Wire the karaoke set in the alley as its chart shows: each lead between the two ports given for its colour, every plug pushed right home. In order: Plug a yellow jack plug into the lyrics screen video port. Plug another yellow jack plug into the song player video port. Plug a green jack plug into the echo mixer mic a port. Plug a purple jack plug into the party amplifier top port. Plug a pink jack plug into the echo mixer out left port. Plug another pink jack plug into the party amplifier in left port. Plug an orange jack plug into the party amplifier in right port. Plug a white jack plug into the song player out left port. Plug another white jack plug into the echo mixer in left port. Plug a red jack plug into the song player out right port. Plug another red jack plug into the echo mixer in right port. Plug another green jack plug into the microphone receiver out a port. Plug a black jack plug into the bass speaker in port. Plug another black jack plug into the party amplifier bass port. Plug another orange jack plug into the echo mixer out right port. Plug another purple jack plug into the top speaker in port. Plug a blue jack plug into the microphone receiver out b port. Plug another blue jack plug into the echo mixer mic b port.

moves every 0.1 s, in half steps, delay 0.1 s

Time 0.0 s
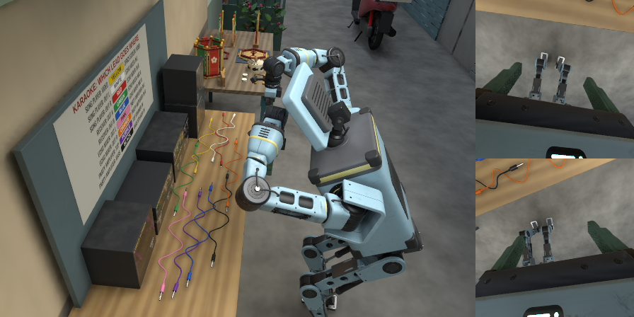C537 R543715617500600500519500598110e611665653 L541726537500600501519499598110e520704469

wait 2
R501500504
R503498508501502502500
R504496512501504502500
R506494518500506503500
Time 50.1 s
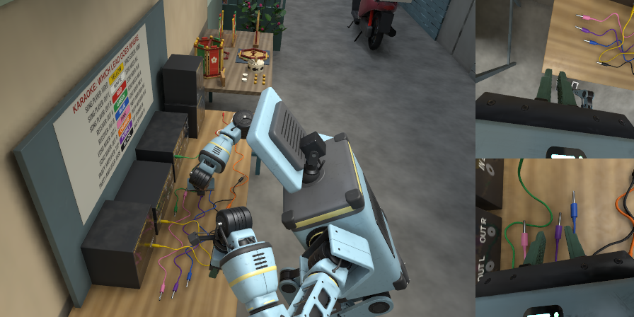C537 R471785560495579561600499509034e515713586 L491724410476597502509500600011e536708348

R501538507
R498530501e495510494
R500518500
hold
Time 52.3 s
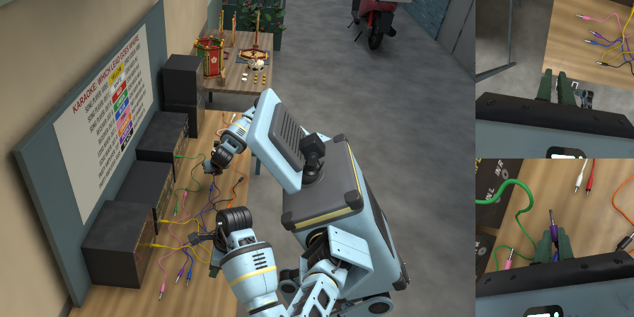C537 R480775587472579554588499547013e545708616 L491724410476597502509500600011e536708348

R502500577501466502500e596540555
R502498577501466502500e601546549
R502498577501466502500
R498496570500464500500
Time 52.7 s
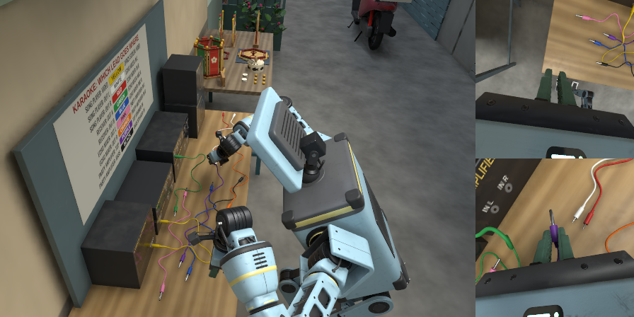C537 R480775604459579545573500568013e566716626 L491725410476597502509500600011e536708348

R490488556500464500500
R483484546500466500500
R479486542500466500500
R477492538500464500500
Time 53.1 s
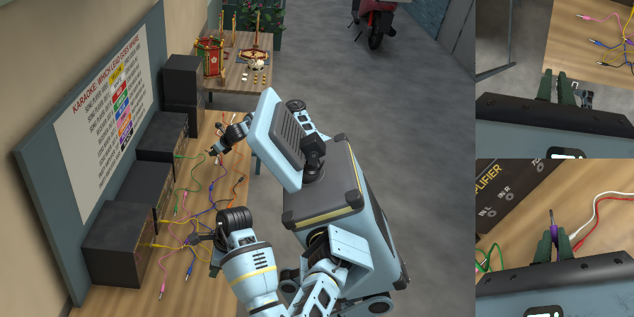C537 R477773616448579532553500585013e577720628 L491724410476597502509500600011e536708348

R477496538500464500500
R475500540500466500500
R475512537500466500500
R477522533503466500500
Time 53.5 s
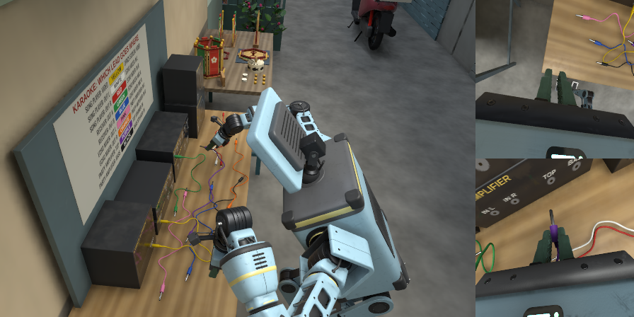C537 R472772625442580517528500596013e579721629 L491724410476597502509500600011e536708348

R476530528503470500500
R472534522500476500500
R465536514500486500500
R465532507e458492495
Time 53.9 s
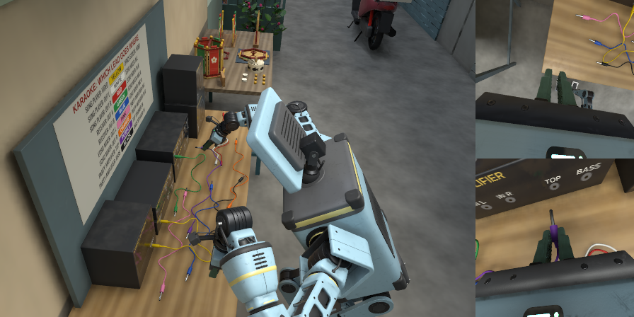C537 R465779631440580505508500600013e574721628 L491724410476597502509500600011e536708348

R478518502e472492496
R493504501e492496499
Re500498500
hold
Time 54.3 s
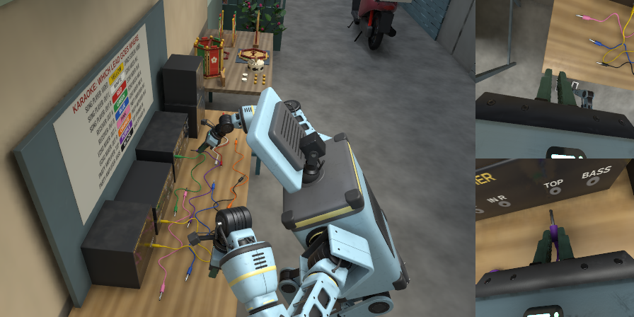C537 R462783631440580505507500600013e570720627 L491725410476597502509500600011e536708348

hold
hold
R485500514
R471500525
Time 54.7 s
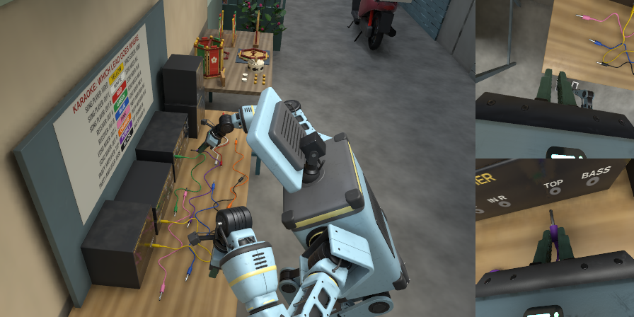C537 R461783631440580505507500600013e569719627 L491724410476597502509500600011e536708348

R467502520
R470502510
R474498505
R480498503
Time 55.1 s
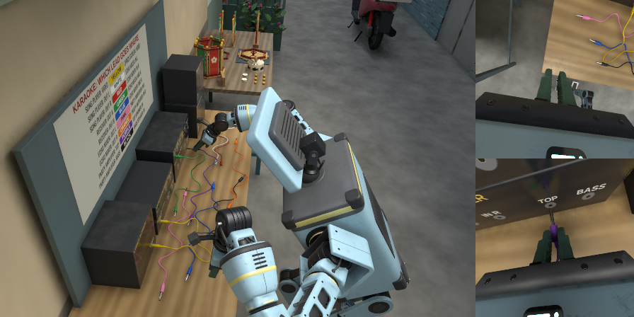C537 R454783635440580505507500600013e561719625 L491724410476597502509500600011e536708348

R488500501
hold
hold
hold
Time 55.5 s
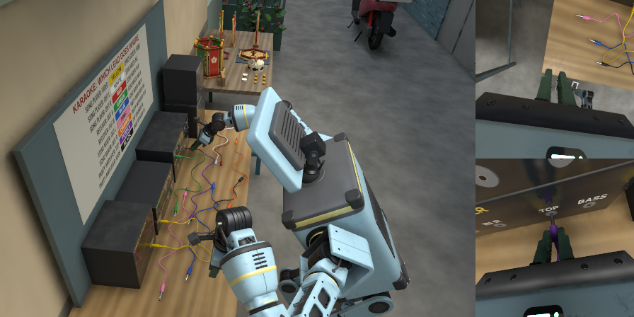C537 R452783635439579505507500600013e560719624 L491724410476597502509500600011e536708348

hold
R490500500
R478500502
R473500501
R471500502
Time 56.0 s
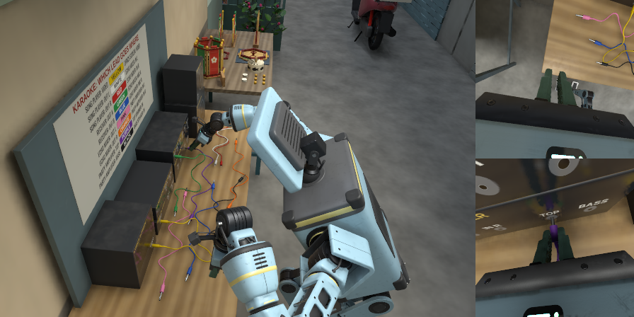C537 R449783636440580505507500600013e556719623 L491724410476597502509500600011e536708348

R470500503
R465500504
R474500502
hold
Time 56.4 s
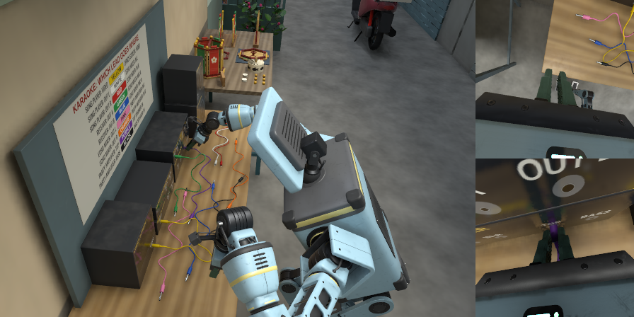C537 R446783636441581504507500600013e552720621 L492724410476597502509500600011e536708348

hold
R490500500
R497500500501502504515
R499500498501500504513e510492503
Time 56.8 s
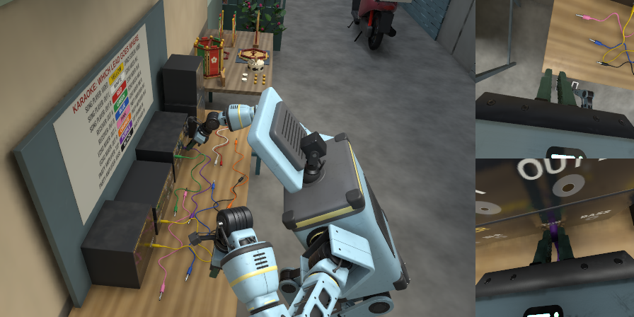C537 R446783636440580505507500600021e553719622 L491724410476597502509500600011e536708348

hold
hold
R504496502
R519476498
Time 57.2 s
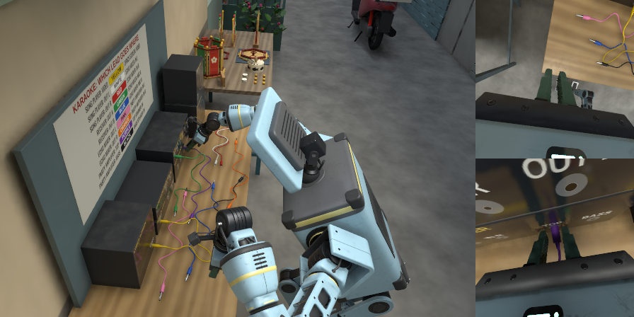C537 R446783636439579505507500600026e554719622 L491724410476597502509500600011e536708348

R533452490500502500505
R530436474500510500500
R517428459499518498500
R505422448499524498500
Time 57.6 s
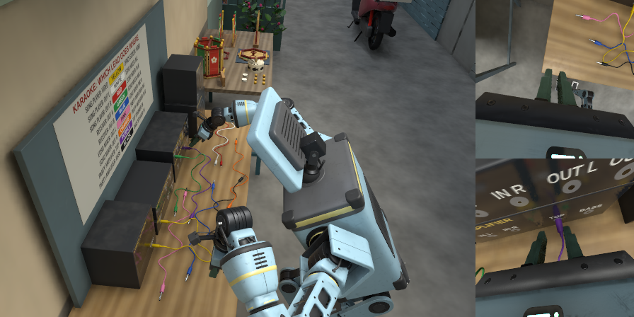C537 R452769631440579509514500599031e562715625 L491724410476597502509500600011e536708348

R501420439500528500500
R500428432500528500500
R498440426500530500500
R498456418499532498500e460476481
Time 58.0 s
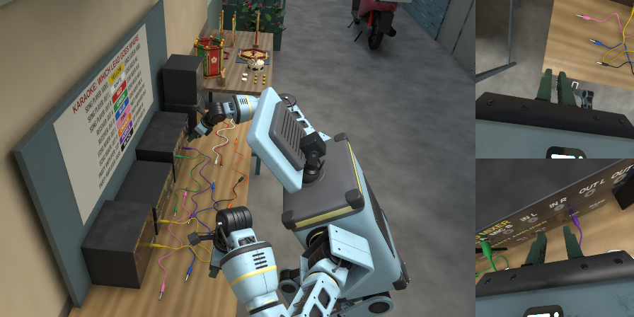C537 R452753616443579522536499593031e559708623 L491724410476597502509500600011e536708348

R497470411499532498500e449486476
R498486406500534500500e440480468
R499498400500534500500e431470457
R499500397500534500500
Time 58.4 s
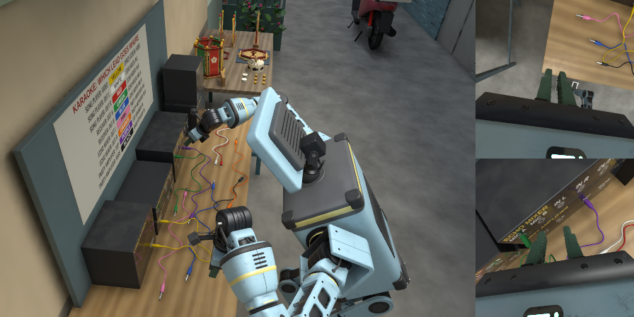C537 R452749598449579534556500583031e550705618 L491724410476597502509500600011e536708348

R502500398499534498500
R500502399499536498500
R500506402500536500500e426478423
R499520410500534500500e433480420
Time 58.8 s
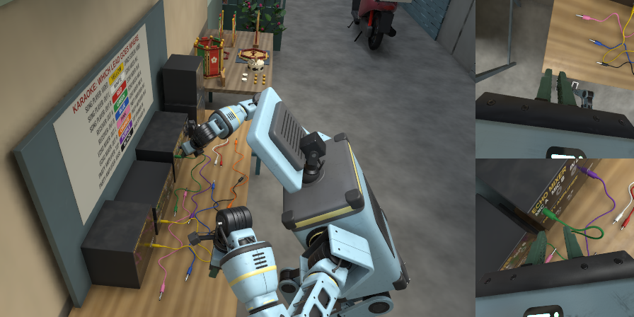C537 R453750573462579548578500563031e529699600 L491724410476597502509500600011e536708348

R500536424500532500500e441498427
R500560444499528498500e449520441
R501580462499526498500e458532452
R500594474500524500500
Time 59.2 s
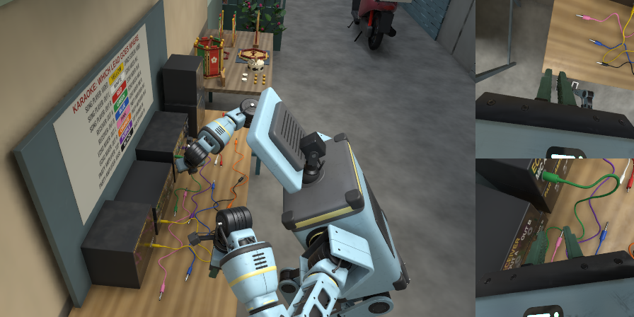C537 R453762560474579555590499544031e517702586 L491724410476597502509500600011e536708348

R500594480500522500500
R501558489500514500500
R500518497
R500500500
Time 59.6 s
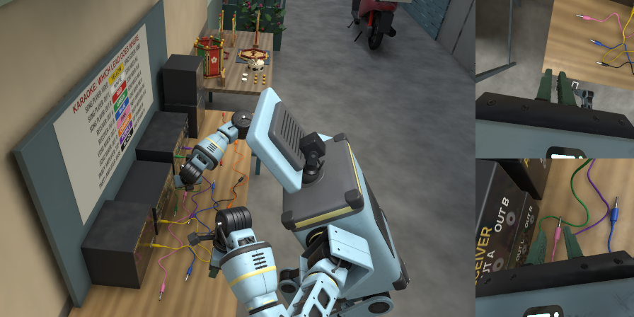C537 R453775557480579558594499533031e513709581 L491724410476597502509500600011e536708348

hold
R498506501498500501503
R495534506498498501500
R493560513500496500500e498528504
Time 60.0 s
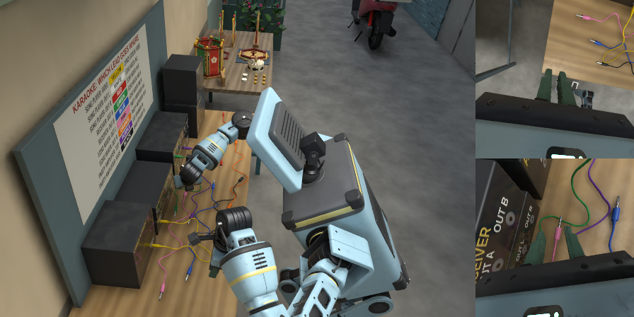C537 R453778557479579557594500534034e513711581 L491724410476597502509500600011e536708348

R493560513e497524500
R496546505
R498534501
R500528500
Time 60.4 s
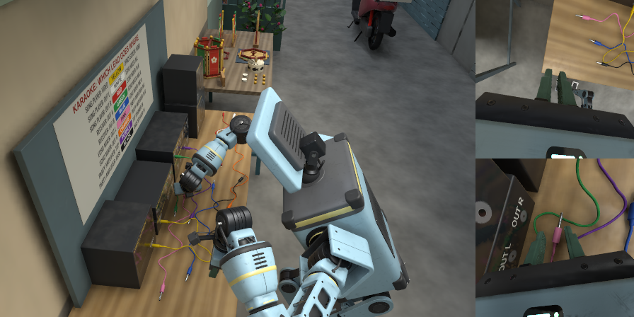C537 R452789559479579558594500535034e512716581 L491724410476597502509500600011e536708348

R500516500
R500506500
R500506500498498501467
hold
